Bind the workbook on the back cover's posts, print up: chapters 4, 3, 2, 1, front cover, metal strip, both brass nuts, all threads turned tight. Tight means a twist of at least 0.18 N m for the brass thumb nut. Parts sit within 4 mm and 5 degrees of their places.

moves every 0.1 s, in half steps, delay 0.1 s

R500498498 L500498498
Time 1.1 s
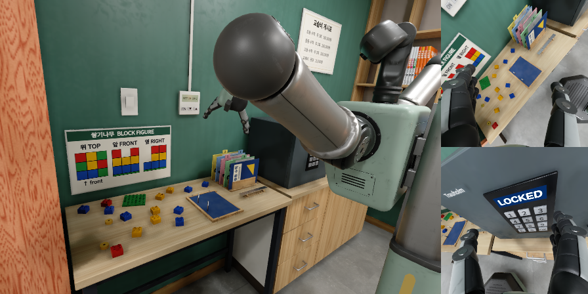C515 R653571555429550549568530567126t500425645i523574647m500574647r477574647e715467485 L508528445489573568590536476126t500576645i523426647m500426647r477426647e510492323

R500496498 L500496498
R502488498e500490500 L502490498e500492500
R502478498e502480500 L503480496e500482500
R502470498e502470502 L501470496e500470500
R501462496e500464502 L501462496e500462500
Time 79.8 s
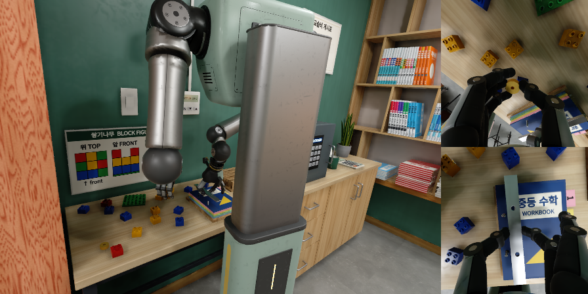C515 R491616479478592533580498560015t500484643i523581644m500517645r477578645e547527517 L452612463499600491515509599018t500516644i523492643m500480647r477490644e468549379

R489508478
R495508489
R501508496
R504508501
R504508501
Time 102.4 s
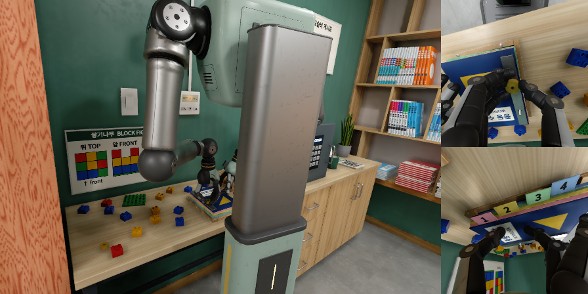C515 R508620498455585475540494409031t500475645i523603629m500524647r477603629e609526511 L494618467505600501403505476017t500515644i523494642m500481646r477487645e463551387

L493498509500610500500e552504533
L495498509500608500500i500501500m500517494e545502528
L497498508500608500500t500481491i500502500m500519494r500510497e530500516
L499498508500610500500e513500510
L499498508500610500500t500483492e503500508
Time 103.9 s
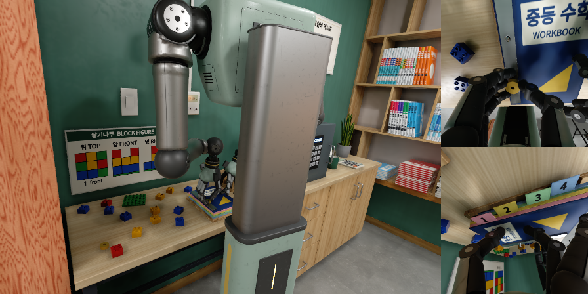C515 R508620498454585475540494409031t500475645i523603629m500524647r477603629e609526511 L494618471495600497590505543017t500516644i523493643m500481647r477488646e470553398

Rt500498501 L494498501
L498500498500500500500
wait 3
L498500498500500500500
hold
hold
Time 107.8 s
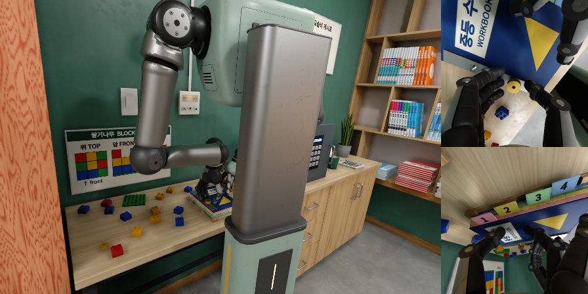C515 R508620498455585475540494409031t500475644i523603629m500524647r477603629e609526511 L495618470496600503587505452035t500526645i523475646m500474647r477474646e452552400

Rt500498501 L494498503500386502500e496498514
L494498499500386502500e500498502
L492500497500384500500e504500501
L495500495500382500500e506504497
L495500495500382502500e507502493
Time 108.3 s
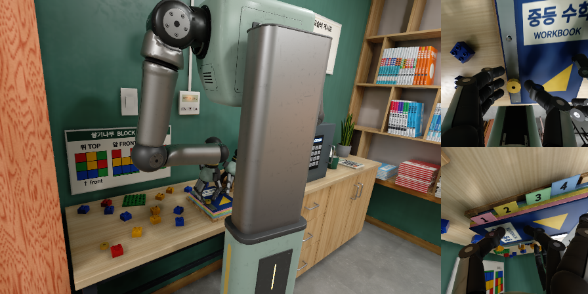C515 R508620498455585475540494409031t500475644i523603629m500524647r477603629e609526511 L493618471496600497584505554035t500526645i523475646m500474647r477474646e452552405

L495500495498380502500e511500491
L497500494498382500500e515502490
Rt500498502 L497500494500382500500e516502486
L497500494500384502500e516502486
L499500494500416502500
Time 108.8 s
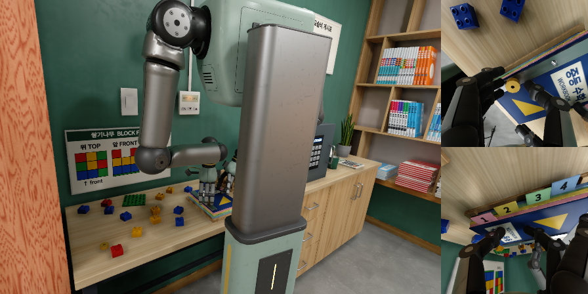C515 R508620498455585475540494409031t500475645i523603629m500524647r477603629e609526511 L492618470501600495488505599035t500526645i523475646m500474647r477474646e455553403

Rt500498501 L500498498500464500500
hold
L498500498500500500500
Lt500499500m500501500
L498500498500504500500t500496500i500503500m500505500r500504500
L498500498500508500500t500492500i500507500m500508500r500507500
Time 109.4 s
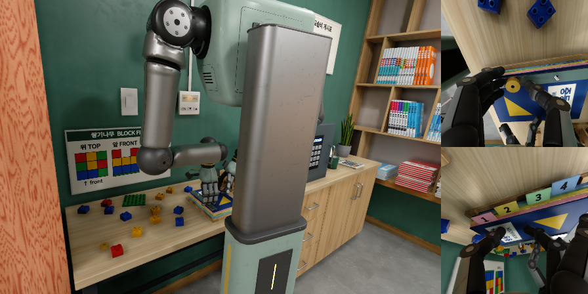C515 R508619498455585475540494409031t500475645i523603629m500524647r477603629e609526511 L492618469502600495462505592034t500526645i523475646m500474647r477474646e456553402

L498500498500510500500t500490500i500510500m500510500r500510500
L498500500500512500500t500495500i500506500m500506500r500505500
L498498500500514500500t500495500i500505500m500500499r500505500
Rt500498500 L498500500502518500500t500497499i500501500m500504499r500501500
L500500502502548500500t500486494i500506498m500511496r500506498
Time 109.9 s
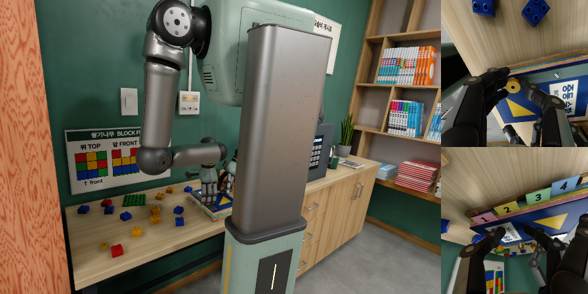C515 R508619498455585475540494409031t500475645i523603629m500524647r477603629e609526511 L492618469501600495472506596022t500519645i523484646m500480648r477483646e456553402

L501498504500590500500t500476488i500511495m500518494r500511495
L501498504500614498500t500473486i500512495m500520493r500513495
L504498503500618498500m500521493
L504498499502620498500t500478489i500504499m500520493
Rt500497501 L502498498502620498500t500480490i500500501r500509497
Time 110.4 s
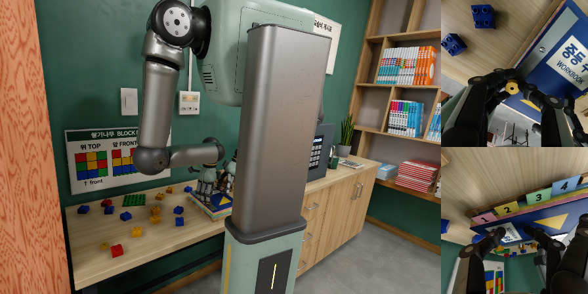C515 R508620498455585475540494409031t500475644i523603629m500524647r477603629e609526511 L492618471497600495549506587016t500514644i523495642m500480647r477487645e454553400

L503498496500618498500t500481491m500518494r500508497
L501498496500618498500t500482491i500498501m500517494r500507497
L499498494500618498500t500483493i500498501m500516495r500506498
L499498494502618498500t500484493i500497501m500515495r500505498
Rt500498501 L499498494502618498500t500484493m500514495r500504499
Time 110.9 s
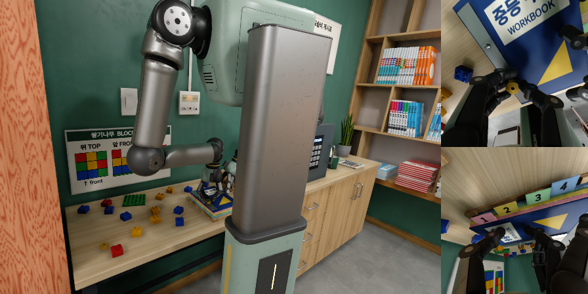C515 R508620498454585474540494409031t500475645i523603629m500524647r477603629e609526511 L495618471495600500600505493016t500515644i523495643m500481647r477488645e452552395

L497498494500620500500t500485493m500513496r500503499
L495498493500620500500i500498500
L493498495500618500500
L491498495500620498500
Rt500499501 L490498497500620498500t500484493
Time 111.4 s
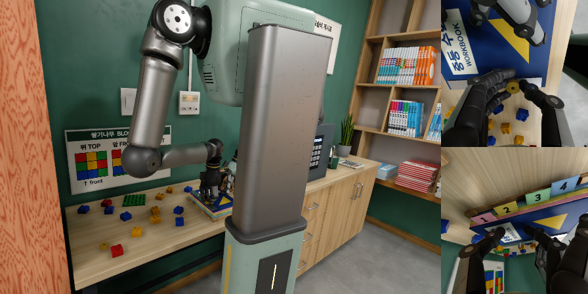C515 R508620498454585475540494409031t500474645i523603629m500524647r477603629e609526511 L496618469498600505537505407017t500516645i523492643m500482647r477488645e451550389

L488498498500620500500
L488498500502620500500
Rt500499501 L488498502502618500500t500483492i500501500m500514495e535504507
L488498502500618500500e545508514
L487498506500618500500
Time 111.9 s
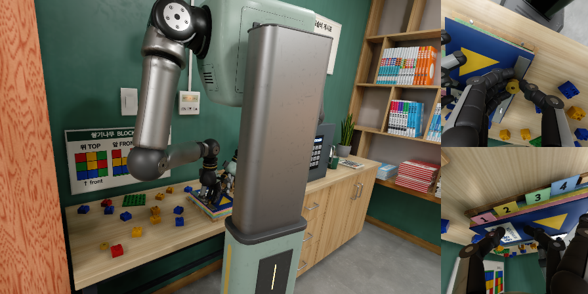C515 R508620498455585475540494409031t500474645i523603629m500524647r477603629e609526511 L495618467503600504432505427017t500516644i523492643m500481647r477488645e458550386

L489498507500618500500
Rt500499501 L489498509500616500500i500501500m500517494r500504499
L491498509500612500500
L493498509500608500500r500505498e541502526
L495498509500606500500t500486494e528500516
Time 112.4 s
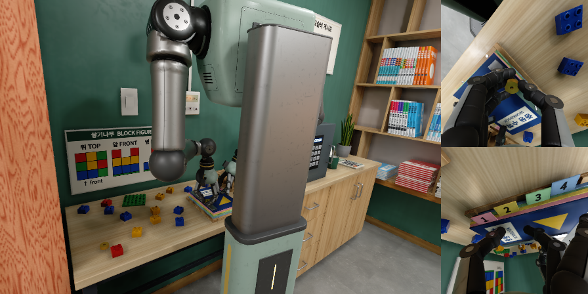C515 R508620498455585475540494409031t500475645i523603629m500524647r477603629e609526511 L493618467505600499404505527017t500514644i523493643m500480648r477487646e470552391

L497498508500608502500t500487494e517500510
L497498508500608502500e505502509
L497498508500614500500e499502510
Rt500498501 L499498506500618500500e492502511
L499498506500618500500e485504510
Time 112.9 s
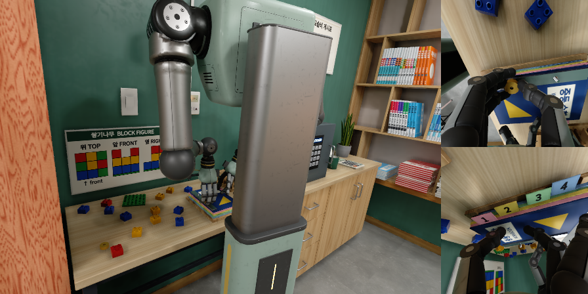C515 R508620498454585475540494409030t500476645i523603629m500524647r477603629e609526511 L492619469502600495474506596017t500514644i523493643m500480648r477487645e474552394

L499498504500618500500e481504509
Rt500497501 L500498502500620500500
L500498502502620500500e482504514
Rt500497500 L500498502500606500500e475502507
L496498499500560500500
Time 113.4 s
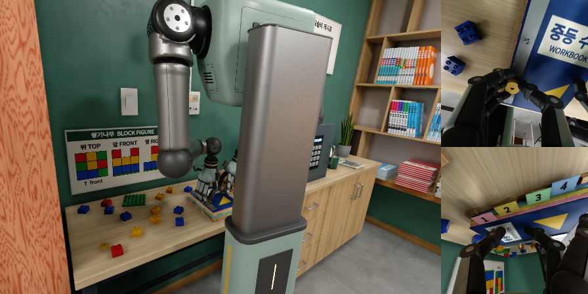C515 R508619498454585475540494409031t500475645i523603629m500524647r477603629e609526511 L494619471496600497575505566016t500515644i523493643m500481647r477488645e471553398

L494500501500520500500
hold
L492498499
Li500499500m500515494r500503499
hold
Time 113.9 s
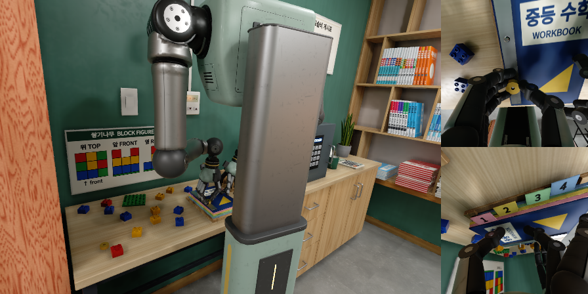C515 R508620498454585475540494409032t500474645i523603629m500524647r477603629e609526511 L494619471495600497590505543016t500516644i523493643m500482647r477488645e469553398

Rt500499501 L498500498500500500500
hold
hold
hold
L500500498500500500500
hold
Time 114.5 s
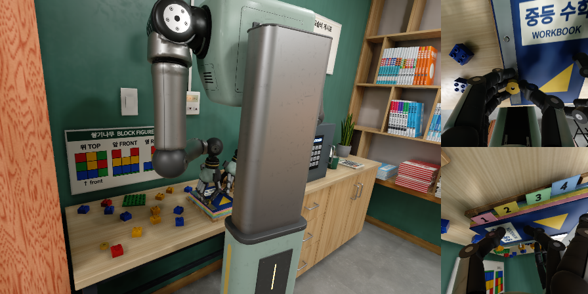C515 R508620498455585475540494409031t500475645i523603629m500524647r477603629e609526511 L494619471495600497590505543016t500515644i523492643m500481647r477488645e469553398

hold
hold
L494498499502480500500t500488495m500514495
L490498499502464500500t500495498m500506498r500501499
R503508496 L490498499500470500500t500501500m500499500r500500499
L492498499500476500500i500499500r500499500
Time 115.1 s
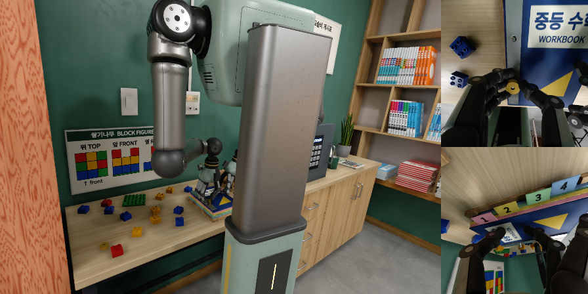C515 R508620498454585475540494409031t500475645i523603629m500524647r477603629e609526511 L494619471496600497583505556018t500517644i523492643m500481647r477488645e468553397

L492498499500444500500i500498500m500499500
L490498497500404502500t500499499m500499500r500499500
Rt500498502 L493496493500384502500t500501500i500497501m500497500r500499500
L497496494502380500500t500506500i500492501m500494500r500494500
L499498494502384500500t500510500i500487502m500494499r500491500
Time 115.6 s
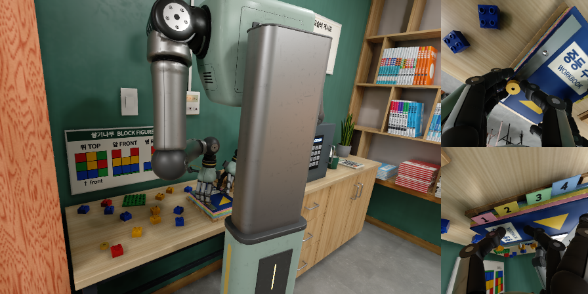C515 R508620498454585475540495409030t500476645i523603629m500524647r477603629e609526511 L492618470499600494522506597022t500518644i523490644m500478647r477483646e470552393

L499498492500384500500t500508500i500488502m500497499r500491500
Rt500497501 L501498492500382500500i500491502r500495501
L501500492500382502500
L503500492500382502500t500501501
L505500493502382500500
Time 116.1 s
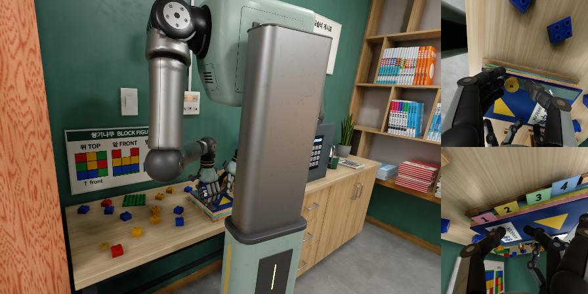C515 R508619498454585475540495409030t500475645i523603629m500524647r477603629e609526511 L492618469504600496422506563035t500527644i523476646m500474646r477474647e468551386

L505498495502382500500i500499500
L505498495500384500500
Rt500497500 L506498497500382500500
L506500499500382502500
L506500501500384502500
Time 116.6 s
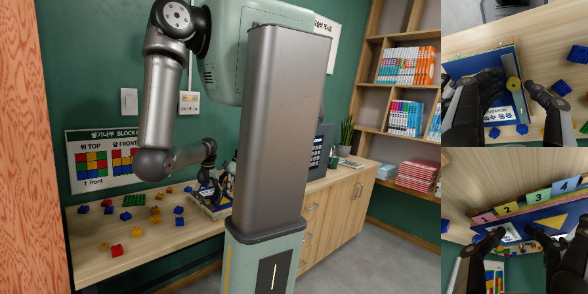C515 R508620498454585475540495409031t500475645i523603629m500524647r477603629e609526511 L494618468505600502410505457035t500527645i523475646m500474646r477474647e461550382

Rt500497501 L506500501500382500500
L504500503500382500500
L503500505500382500500e487508539
L502498502500382500500
L502498502498382500500
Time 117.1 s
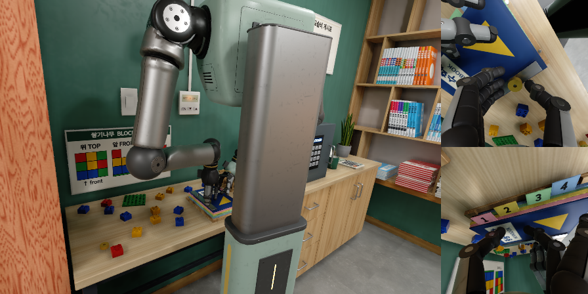C515 R508620498454585475540494409031t500475645i523603629m500524647r477603629e609526511 L495618469500600505498505400035t500527645i523475646m500474646r477474647e455551388

L499500504498382502500
L499500506500382502500
L495500505500384502500
L496500501498386500500e494502542
L496500501500388500500e495500525
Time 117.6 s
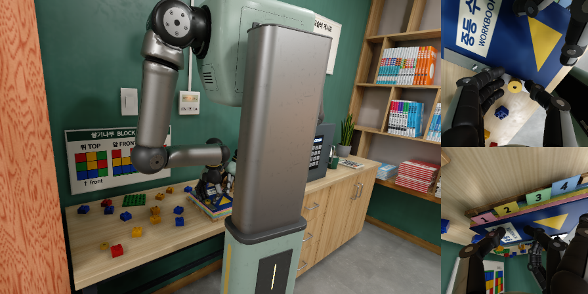C515 R508620498454585475540494409031t500475645i523603629m500524647r477603629e609526511 L494618471496600503588505454035t500527645i523475646m500474646r477474647e453552402

L494498501500388502500e494498515
L494498499498386502500e497498506
L492500499498384502500e502500498
L492500497500380500500e507502495
L494500497500382500500e511502491
